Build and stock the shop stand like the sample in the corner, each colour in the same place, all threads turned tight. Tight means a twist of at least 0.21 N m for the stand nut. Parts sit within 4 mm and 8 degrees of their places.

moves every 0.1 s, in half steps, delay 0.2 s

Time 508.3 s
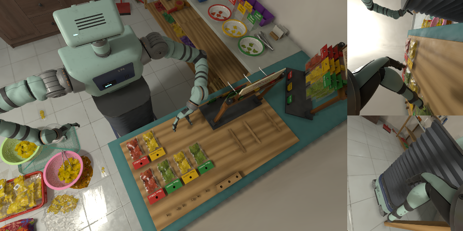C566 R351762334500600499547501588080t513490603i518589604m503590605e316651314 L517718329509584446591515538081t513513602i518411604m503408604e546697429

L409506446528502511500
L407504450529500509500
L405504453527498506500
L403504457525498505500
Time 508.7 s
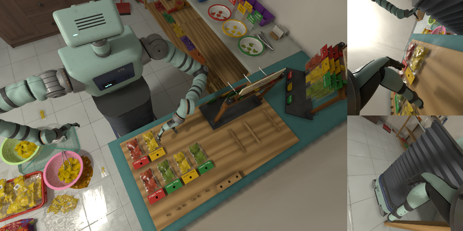C566 R351762334500600499547501588080t513490603i518589604m503590605e316651314 L497721317502594466590513541081t513513602i518411604m503408604e545701404

L402502459525498505500
L402502461525496505500
L402502466524494502500
L406502468522494501500
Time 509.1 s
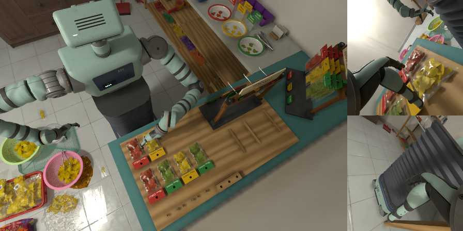C566 R351762334500600499547501588080t513490603i518589604m503590605e316651314 L475723308500599486589507545081t513513602i518411604m503408604e536702380

L424502476516496500500
L448500487512496500500
L473498494
hold
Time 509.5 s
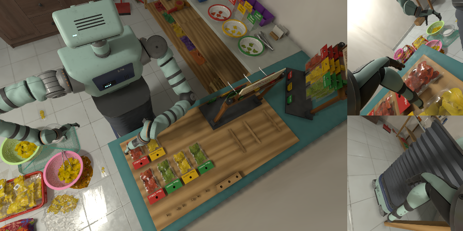C566 R351763334500600499547500588080t513490603i518589604m503590605e316651314 L458724303501600500587499549081t513513602i518411604m503408604e525700365

hold
hold
hold
hold
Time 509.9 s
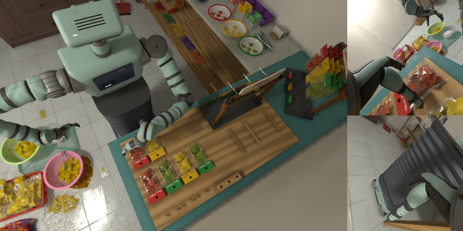C566 R351762334500600499547501588080t513490603i518589604m503590605e316651314 L457724302500600500587499550081t513513602i518410604m503408604e524700364

L501514503
L503530504
L503536504
L501536503497500501500t500496502i500502501m500503501
L501532503
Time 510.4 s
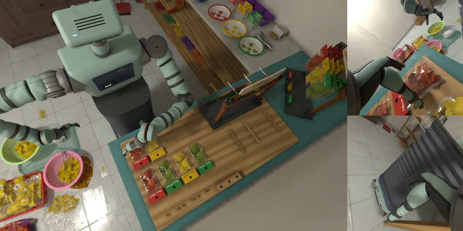C566 R351762334500600499547501588080t513490603i518589604m503590605e316651314 L457728302500600500587500549081t513513602i518410604m503408604e523703366

L501522503t500494502i500503501
L501510503t500494501i500505501m500504500
Li500505501m500505500
Lt500501500i501500500m500505500
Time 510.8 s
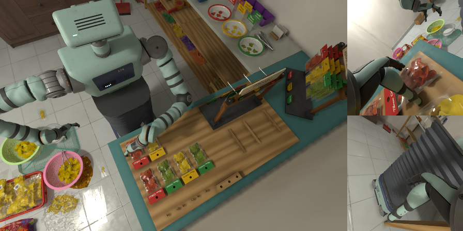C566 R351762334500600499547501588080t513490603i518589604m503590605e316651314 L457735302500600499587500550081t513508604i517413605m503411605e523706368

Li500499500m500506500
Lm500506500
Lt500498501i500503501m500501501
Lt500493502i500506501
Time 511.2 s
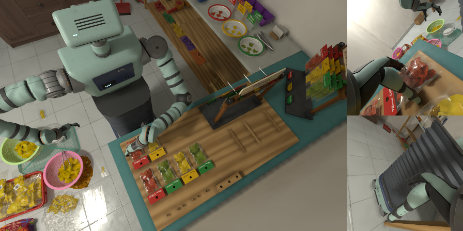C566 R351762334500600499547501588080t513490603i518589604m503590605e316651314 L457735302500600499587500550081t513509604i518413605m503417605e522706368

L501498503500502500500t500490502i500506501
Lt500492502i500504501m500502500
hold
L500494500i500505501
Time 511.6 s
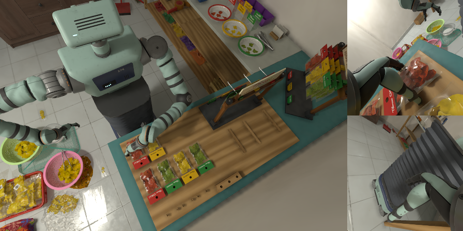C566 R351762334500600499547501588080t513490603i518589604m503590605e316651314 L457735302500600500587500549078t513507604i518415605m503417606e523706368

L499476502
L503456504m500501500
L517438510497500501500
L536426518494502503500
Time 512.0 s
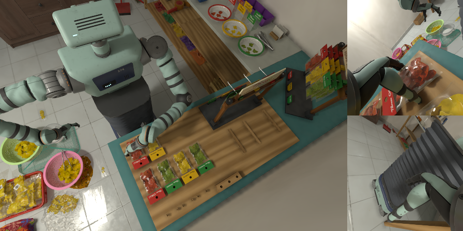C566 R351762334500600499547501588080t513490603i518589604m503590605e316651314 L458731302500600500587500549078t513507604i518416605m503418606e524704367

L559432531491506504500
L576444540487508502500
L585450545486508501500
L584450547486508501500
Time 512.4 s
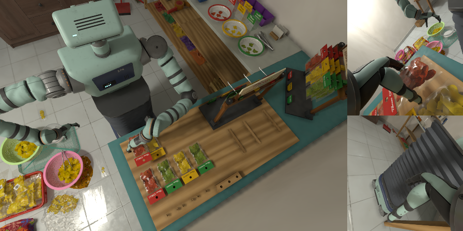C566 R351762334500600499547500588080t513490603i518589604m503590605e316651314 L467718307498600494589505546077t513507604i518416605m503418606e534699373

L583452549486508501500
L583452549486508501500
L584452551484506500500
L583452553482506499500
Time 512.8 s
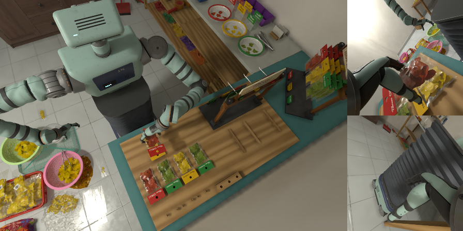C566 R351762334500600499547501588080t513490603i518589604m503590605e316651314 L487706317496598480591511539077t513507604i518416605m503418606e546694390

L582454555482506499500
L581454557483506497500
L579456560481504496500
L578456562481504496500e505480590
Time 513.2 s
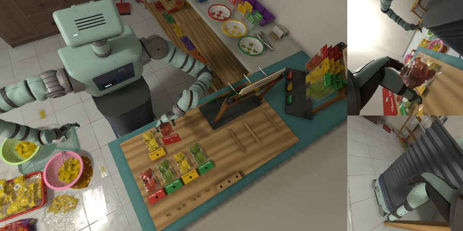C566 R351762334500600499547501588080t513490603i518589604m503590605e316651314 L503697327496595469593515534077t513507604i518416605m503418606e553689409

L577456564481504494500e498484589
L575460567479504493500e491484589
L574462569480502491500e483488587
L573462571480502491500e477492581
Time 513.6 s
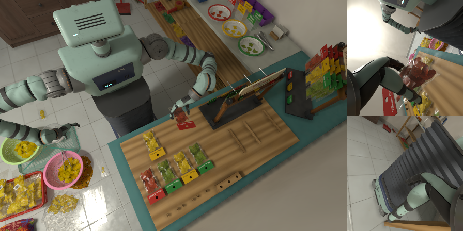C566 R351762334500600499547501588080t513490603i518589604m503590605e316651314 L520688340498589454594517529077t513507604i518416605m503418606e552685430

L570466576478502490500e470500577
L569472578476500489500e464510572
L568476579476498489500e461514565
L570480580476498489500
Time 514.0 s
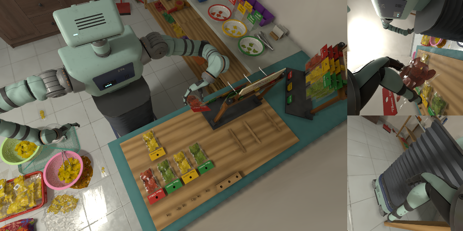C566 R351762334500600499547501588080t513490603i518589604m503590605e316651314 L536680356503580440596515525077t513507604i518416605m503418606e546686447

L569488582475498488500
L568494584476496486500
L569502582476494486500
L572510580475494488500
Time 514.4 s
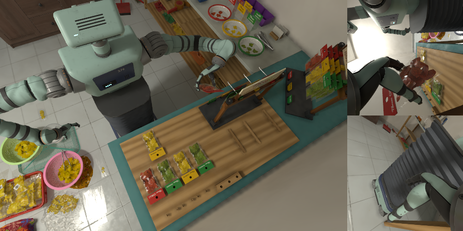C566 R351762334500600499547501588080t513490603i518589604m503590605e316651314 L551676373510566426597511523077t513507604i518416605m503418606e536689459

L574518576475492488500
L577526571476490486500
L581534564476488486500e479514509
L583540556476488486500
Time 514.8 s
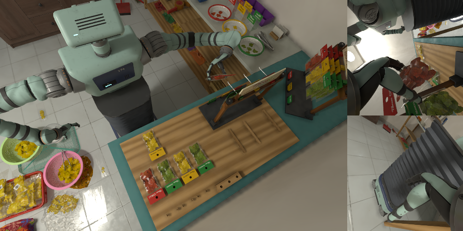C566 R351762334500600499547501588080t513490603i518589604m503590605e316651314 L569679391521547414596506527077t513507604i518416605m503418606e529691466

L584546547476488486500
L586550539476486486500t500495501i499504501
L587552528476484486500
L588554519477482485500
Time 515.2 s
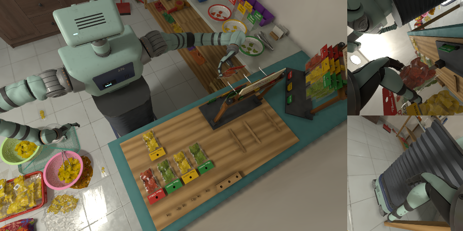C566 R351762334500600499547501588080t513490603i518589604m503590605e316651314 L585687400530529409594503533077t513507604i518416605m503418606e529693464

L588554510478480486500
L585552504480480487500t500493502i500507501m501503500
L567542499484484488500
L548530497489486491500
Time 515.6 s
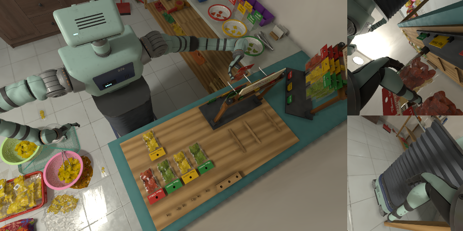C566 R351762334500600499547501588080t513490603i518589604m503590605e316651314 L607699403545506411589500545077t513507604i517416605m503418606e537693454

L524514498
L506504501
L498498503500498500500
hold
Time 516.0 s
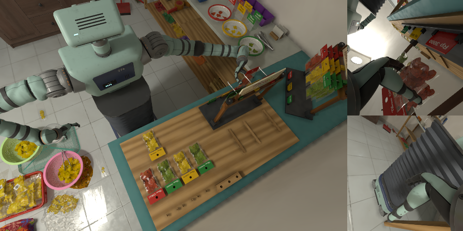C566 R351762334500600499547501588080t513490603i518589604m503590605e316651314 L614703402550500413587499550077t513508604i518417605m504419606e541692449

L499498502
hold
hold
L500472496503498502500
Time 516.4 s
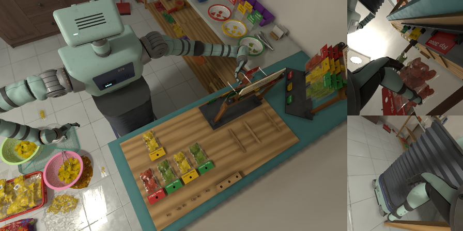C566 R351762334500600499547501588080t513490603i518589604m503590605e316651314 L614704402550500414586499550077t513508604i518417605m504419606e541692449

L502448492505496503500e495502509
L501444494
L500452496t501493502i499504501m499501500
L501466494501500498500
